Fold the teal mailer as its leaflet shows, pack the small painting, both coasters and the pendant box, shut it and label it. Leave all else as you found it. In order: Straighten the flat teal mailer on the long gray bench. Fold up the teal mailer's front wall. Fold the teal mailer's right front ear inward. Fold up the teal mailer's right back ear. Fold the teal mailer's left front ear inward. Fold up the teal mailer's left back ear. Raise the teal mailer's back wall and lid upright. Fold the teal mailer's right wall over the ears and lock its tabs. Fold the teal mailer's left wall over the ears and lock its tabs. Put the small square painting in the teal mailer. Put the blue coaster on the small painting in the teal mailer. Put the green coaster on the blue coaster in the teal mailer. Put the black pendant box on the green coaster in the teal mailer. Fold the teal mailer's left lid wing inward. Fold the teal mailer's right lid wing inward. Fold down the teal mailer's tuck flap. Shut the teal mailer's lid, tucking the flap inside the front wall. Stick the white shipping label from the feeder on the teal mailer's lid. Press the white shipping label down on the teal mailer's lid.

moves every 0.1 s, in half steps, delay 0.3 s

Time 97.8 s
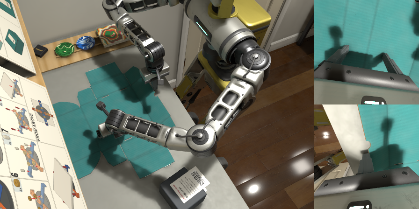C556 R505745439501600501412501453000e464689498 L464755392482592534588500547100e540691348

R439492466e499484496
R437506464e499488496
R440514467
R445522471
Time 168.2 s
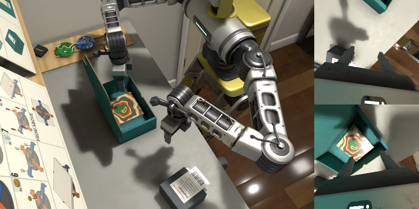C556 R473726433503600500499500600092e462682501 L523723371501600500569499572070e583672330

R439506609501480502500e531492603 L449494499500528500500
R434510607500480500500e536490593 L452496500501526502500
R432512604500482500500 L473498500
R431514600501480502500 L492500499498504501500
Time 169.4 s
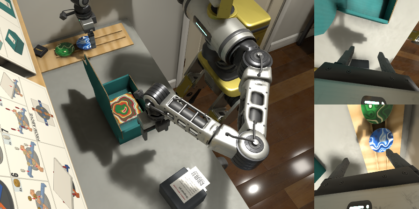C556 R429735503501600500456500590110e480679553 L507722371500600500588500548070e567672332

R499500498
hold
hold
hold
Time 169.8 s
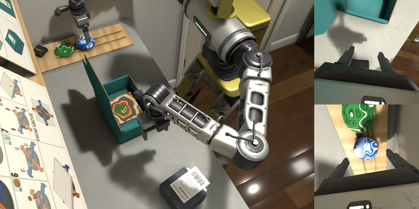C556 R421739512500600500452500588110e480680554 L507722371500600500588500548070e567672332

R500498497
hold
hold
hold
R497538497e495500494
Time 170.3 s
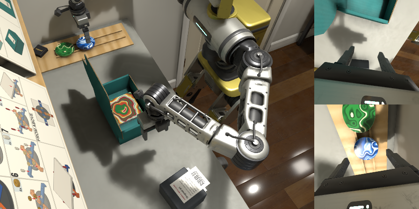C556 R422739512500600500452500588110e480679554 L507722371500600500588500548070e567672332

R493572495e492512488
R495564497
R500540500500500500472
R501520502
R500510500
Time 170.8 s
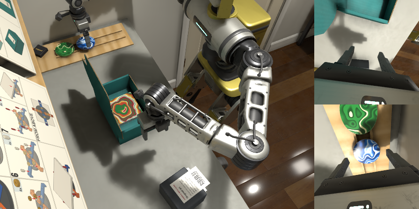C556 R421746511500600500452500588110e479681552 L507722371500600500588500548070e567672332

hold
hold
R500506500500500500491
R500504500
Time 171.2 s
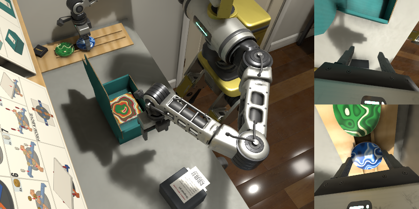C556 R421752511500600500452500588088e479682551 L507722371500600500588500548070e567672332

R500498500
R502484499
R511446485
R525412468
R544418443
R562444422
R571460411
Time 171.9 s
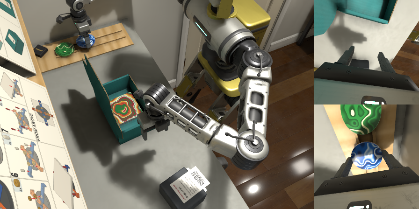C556 R423744509500600500452500588088e479681552 L507722371500600500588500548070e567672332

R574468409499500498500
R575474406e477496470
R573480404
R571484401
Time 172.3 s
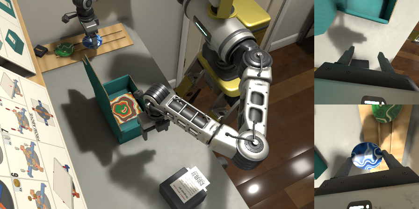C556 R436732492499600501452499588088e478679551 L507722371500600500588500548070e567672332

R565490398
R560496395
R554500392
R547506390e469504397
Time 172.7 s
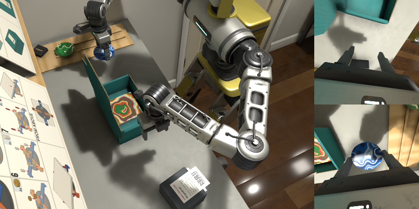C556 R452728471500600500452500588088e472679542 L507722371500600500588500548070e567672332

R543510388
R542510387
R542510387
R542512387
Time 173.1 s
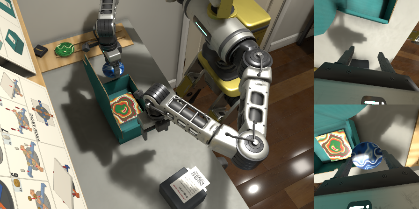C556 R463728447500600501452500588088e464681521 L507722371500600500588500548070e567672332

R538510395
R523506435
R507502478
hold
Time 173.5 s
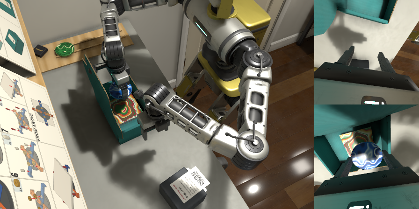C556 R472731422500600501452499588088e463683495 L507722371500600500588500548070e567672332

hold
hold
hold
hold
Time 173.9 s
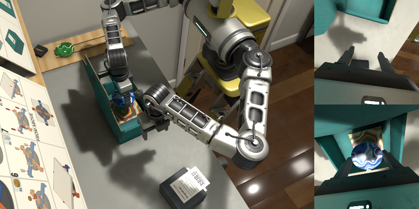C556 R474731416500600500452500588088e464684487 L507722371500600500588500548070e567672332

R497500503
hold
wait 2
R500532500
R497564500
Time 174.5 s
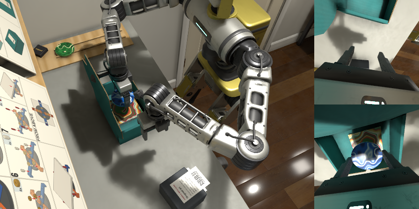C556 R474731416500600500452500588088e464684488 L507722371500600500588500548070e567672332

R497576500
R500570500e507526502
R501554502
R500532500
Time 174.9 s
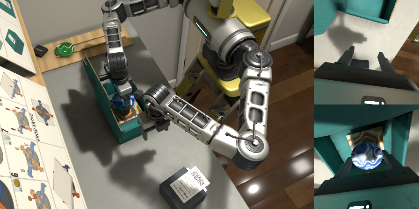C556 R474738416500600500452500588088e465688488 L507722371500600500588500548070e567672332

R500516500
R500508500500500500516
hold
hold
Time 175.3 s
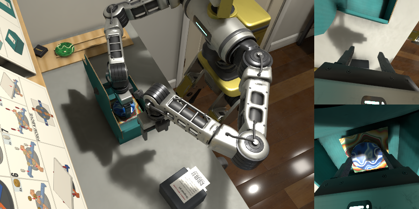C556 R473750417500600500452500588088e466692488 L507722371500600500588500548070e567672332

R500500500
hold
hold
R500498500
R500488500
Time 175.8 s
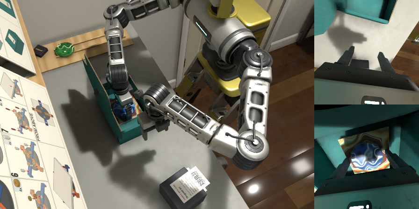C556 R473751416500600500452500588104e466693488 L507722371500600500588500548070e567672332

R500472500
R498434504
R493404517
R481414551
R469442586
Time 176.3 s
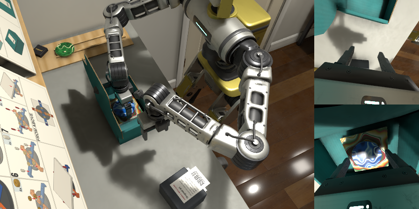C556 R473747417500600500452500588104e466692488 L507722371500600500588500548070e567672332

R462466605e488478606
R460480612500500500506e498480613
R458488613
R455492613
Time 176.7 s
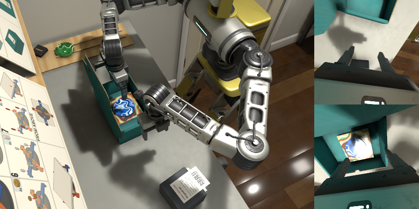C556 R468730430500600500452500588104e463684499 L507722371500600500588500548070e567672332

R449494608
R440498602
R427502593
R413508583
